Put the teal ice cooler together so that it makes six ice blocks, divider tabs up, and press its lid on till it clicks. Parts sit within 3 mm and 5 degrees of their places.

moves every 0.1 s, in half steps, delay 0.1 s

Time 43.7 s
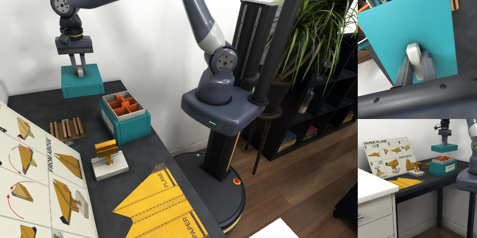C535 R420584434500600500410500457017e494491445

R579492453498480498500
R570502459500482498500
R548510472500488500500
R525514484500494500500
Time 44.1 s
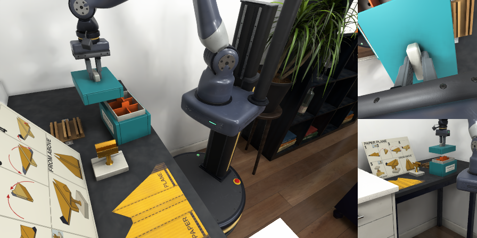C535 R435583426500600500416500446017e506483442

R509508493
hold
hold
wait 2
R500498502
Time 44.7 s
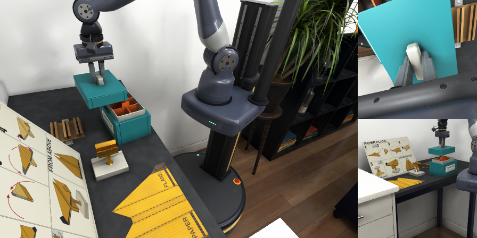C535 R438585423501600500418500443017e508482441

hold
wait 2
R516500499499498494500
R534502494498498487500
R548510490498500486500
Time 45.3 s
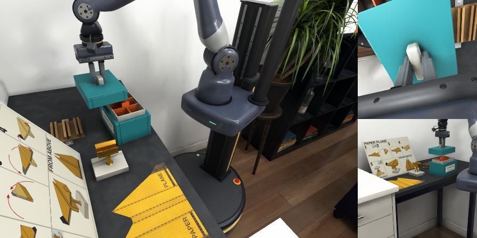C535 R439586423502600499418502443017e508482441

R555518489500500488500
R559522490499500492500
R557522490
R548516492
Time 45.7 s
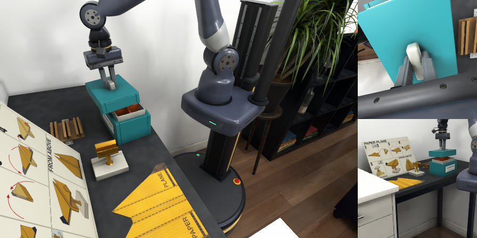C535 R450589421511599499418508443017e510481440

R536506494
R523502498
R513502498500500502500
R508510499501500508500
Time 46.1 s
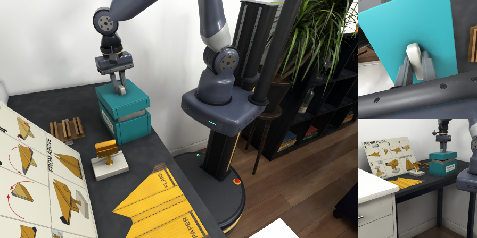C535 R458592420511599499418508443017e514479440

R508514501500500514500
R506516501500500512500
R502518500500500510500
R500516500
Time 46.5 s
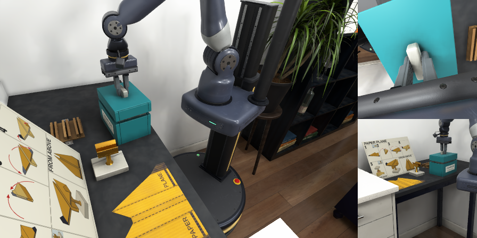C535 R459595420503600499418502443017e517478440

R500512502
R500506500
hold
hold
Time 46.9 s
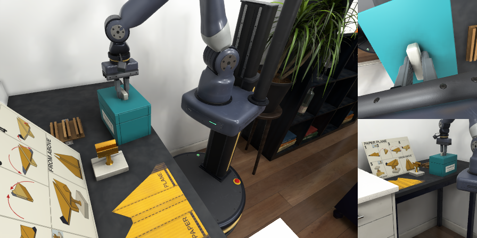C535 R459597420501600499418500443017e516479440

R500514502
R500520502
R500526500
R500530500
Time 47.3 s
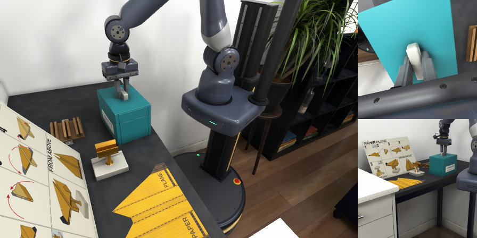C535 R459597420501600499418500443017e515479440

R500532500
R500530500
R500520500
R500508500
R500500500
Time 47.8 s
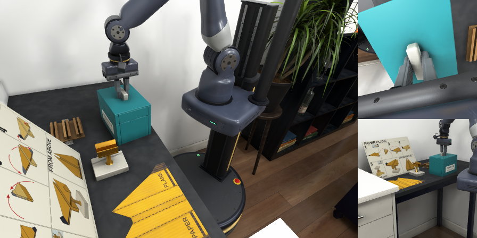C535 R459597420501600499418500443017e515479440

R500494500
hold
R500492500
hold
hold
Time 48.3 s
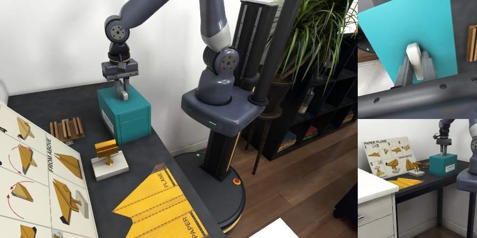C535 R459597420501600499418500443017e516479440

R500496502
R500502502500500502510
hold
R502502500
hold
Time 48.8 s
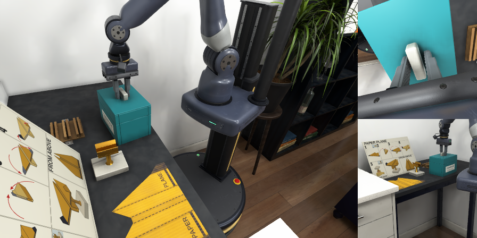C535 R459597420500600499418499443027e516479440

R504500501500500498520
R504492501
R500478500
R500454502
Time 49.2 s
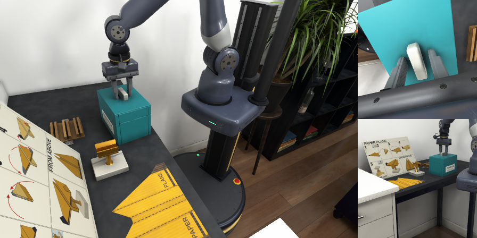C535 R459597420501600499418500443045e516479440

R502434502
R502426502
R500430500
R502448500
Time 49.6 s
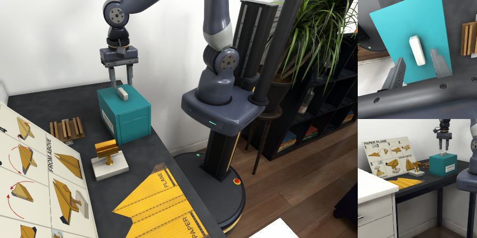C535 R459584420500600499418500443047e524476443

R502470500
R500486500
hold
hold
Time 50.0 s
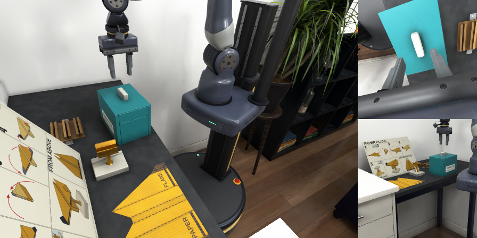C535 R459576420501600499418500443047e528475444

hold
hold
hold
hold
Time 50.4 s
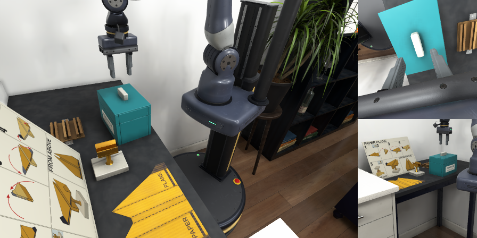C535 R459576420501600499418500443047e528475444

hold
hold
hold
hold
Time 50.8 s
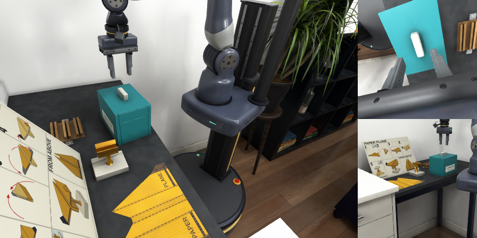C535 R459576420501600499418500443047e528475444

done
